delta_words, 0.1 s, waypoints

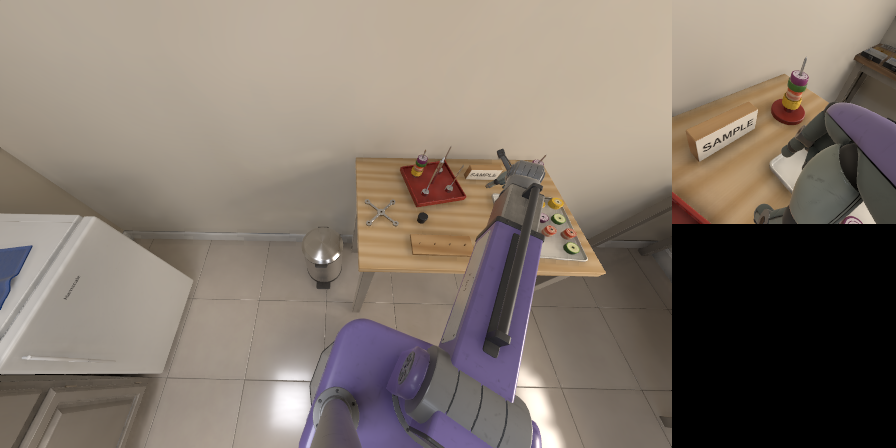R 579 669 582, -15 92 37, 93 0 37, 31, tips 15 14 122, 15 82 123, 7 36 86, -9 32 78, -18 32 70. Base. Camera 810, 0 85 52, 100 0 0

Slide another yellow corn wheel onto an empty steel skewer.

R right 100 down 73 near 56 tipaway 2 ccw 2 tipleft 1 close 1t500500500i500500500m500500500r500500499l500500500 B500500500
